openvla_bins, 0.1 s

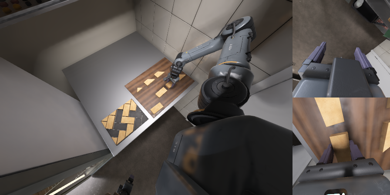R 226 -129 909, 0 39 92, -61 -73 31, 51. L -117 571 632, 0 39 92, 43 -83 35, 94. Base. Head -64 67. Camera 841, 0 -39 -92

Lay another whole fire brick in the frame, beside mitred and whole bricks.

119 133 120 128 129 131 116 128 128 128 128 128 128 255 128 128 128 128 128
